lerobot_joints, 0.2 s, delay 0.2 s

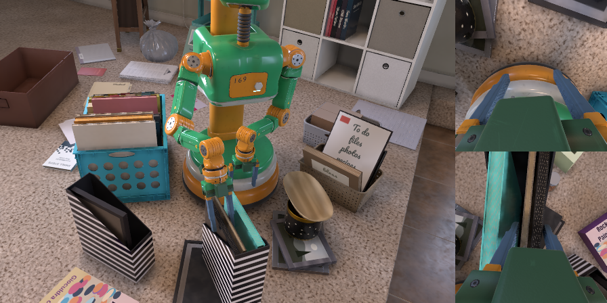R joints 47 24 -29 74 34 -85 13, 517 -199 325, 41 5 -91, 10 -99 -1, 44. L joints 8 -7 -55 90 2 -100 56, 226 -31 184, 0 0 -100, 0 -100 0, 80. Torso joints 253. Camera 1236 -441 1159, -76 26 -60, 29 95 4
{"right_j1.pos": 47.0, "right_j2.pos": 23.9, "right_j3.pos": -28.8, "right_j4.pos": 74.3, "right_j5.pos": 33.6, "right_j6.pos": -84.9, "right_j7.pos": 13.1, "right_grip.pos": 54, "left_j1.pos": 7.7, "left_j2.pos": -7.3, "left_j3.pos": -55.4, "left_j4.pos": 89.6, "left_j5.pos": 2.2, "left_j6.pos": -99.9, "left_j7.pos": 56.0, "left_grip.pos": 100, "t1.pos": 252.5}

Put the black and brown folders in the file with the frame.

{"right_j1.pos": 47.3, "right_j2.pos": 23.8, "right_j3.pos": -28.8, "right_j4.pos": 73.9, "right_j5.pos": 33.5, "right_j6.pos": -84.6, "right_j7.pos": 13.0, "right_grip.pos": 0, "left_j1.pos": 7.7, "left_j2.pos": -7.2, "left_j3.pos": -55.4, "left_j4.pos": 89.6, "left_j5.pos": 2.2, "left_j6.pos": -99.9, "left_j7.pos": 56.1, "left_grip.pos": 100, "t1.pos": 252.6}
